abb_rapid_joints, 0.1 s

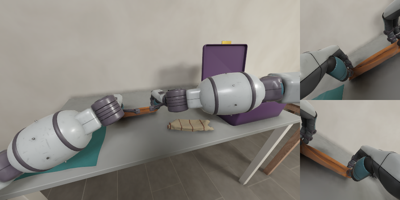R joints -34 123 64 123 25 -60 92, 815 -210 865, 45 1 -89, 89 0 45, 0, tips 23 53 151, 30 70 154, 6 65 152. L joints 103 31 -65 118 13 -89 68, 814 1 866, 46 0 -89, -89 1 -46, 0, tips 22 -52 151, 30 -72 154, 7 -68 152. Torso joints 236. Base. Head -16 28. Camera 279 -25 1210, 85 -24 -47, -28 -96 0
T_ROB_R: MoveAbsJ [-33.6,122.5,64.1,123.0,24.5,-59.7,91.9], vmax, fine, tool0;
T_ROB_R: g_MoveTo 0.0;
T_ROB_R: Set_thumb [23.1,52.6,151.2];
T_ROB_R: Set_index [30.3,69.7,154.3];
T_ROB_R: Set_middle [6.0,65.4,151.7];
T_ROB_L: MoveAbsJ [102.9,31.1,-65.1,118.1,12.9,-89.1,68.0], vmax, fine, tool0;
T_ROB_L: g_MoveTo 0.0;
T_ROB_L: Set_thumb [22.5,-52.4,151.1];
T_ROB_L: Set_index [29.7,-71.8,153.9];
T_ROB_L: Set_middle [6.5,-67.9,152.2];
Set_torso [236.0];
Set_base [0.0,0.0,0.0];
Set_head [-16.1,27.8];

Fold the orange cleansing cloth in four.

T_ROB_R: MoveAbsJ [-33.4,122.4,64.1,123.0,24.7,-59.7,91.8], vmax, fine, tool0;
T_ROB_R: Set_thumb [24.7,71.5,143.1];
T_ROB_R: Set_index [29.1,53.4,147.8];
T_ROB_R: Set_middle [6.1,62.9,150.6];
T_ROB_L: MoveAbsJ [103.9,31.5,-66.1,118.2,13.5,-89.0,68.9], vmax, fine, tool0;
T_ROB_L: Set_thumb [24.2,-71.0,143.2];
T_ROB_L: Set_index [28.9,-57.1,148.5];
T_ROB_L: Set_middle [5.9,-65.3,150.8];
Set_torso [234.8];
Set_base [0.1,0.0,0.0];
